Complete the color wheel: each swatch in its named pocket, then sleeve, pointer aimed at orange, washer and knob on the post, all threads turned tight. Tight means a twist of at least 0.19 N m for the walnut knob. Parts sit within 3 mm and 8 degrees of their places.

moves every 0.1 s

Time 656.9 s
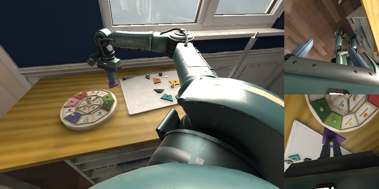C540 R461582373500600500409500542010e533528354 L403507205499600500561501579110e438479143 E448540

R445500468500495500500
R444500467500495500500
R444500467500496501500
R445500467500496501500
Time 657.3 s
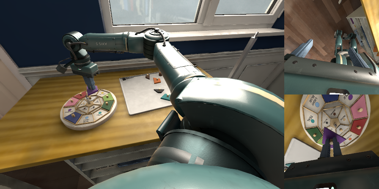C540 R435582358500600500407500536010e512527351 L403507205499600500561501579110e438479143 E448540

R444501467500495501500
R445505468500496500500e446499475
R449512470500497500500
R461523477
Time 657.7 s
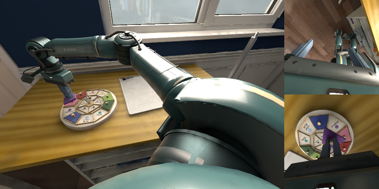C540 R413585345501600500405501531010e490527341 L403507205499600500561501579110e438479143 E448540

R475534486500498501500
R489533495
R497522499
R500510500
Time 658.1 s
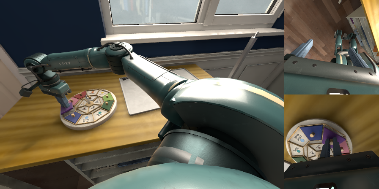C540 R409596342500600500404500530010e483534337 L403507205499600500561501579110e438479143 E448540

R501503500
hold
hold
R501504501
R501509500
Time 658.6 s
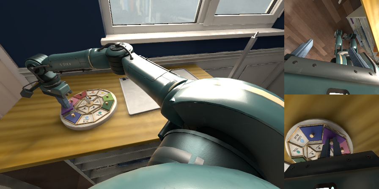C540 R409597342500600500405500530010e483535338 L403507205499600500561501579110e438479143 E448540

R501513500
R500512500
R500508500
hold
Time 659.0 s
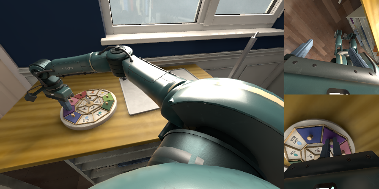C540 R409602342500600500405500530010e483537338 L403507205499600500561501579110e438479143 E448540

hold
hold
R500501500
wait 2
R500502500500500500515
hold
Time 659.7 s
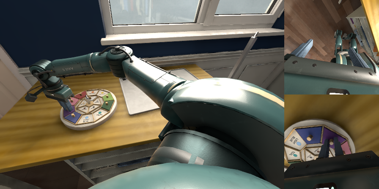C540 R409602343500600500405500530021e483537338 L403507205499600500561501579110e438479143 E448540

hold
hold
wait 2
R501496500
R501487500
